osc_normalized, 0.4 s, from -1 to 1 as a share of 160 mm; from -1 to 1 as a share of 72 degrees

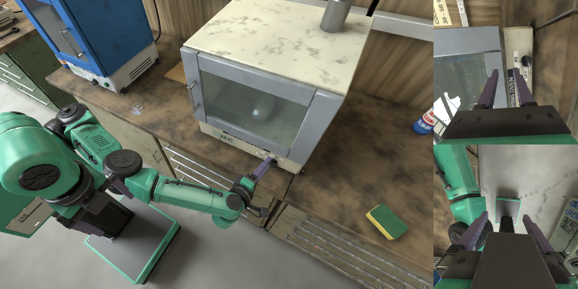R 387 57 1164, 0 0 -100, 0 -100 0, 80. L 611 428 980, 14 97 -20, -1 -20 -98, 33. Camera 668 69 1619, -32 45 -83, 86 51 -5

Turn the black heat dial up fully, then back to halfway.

[-0.001, 0.001, -0.216, 0.000, 0.000, 0.000, -1.00, -0.001, 0.002, -0.219, 0.000, 0.000, 0.000, 0.18]
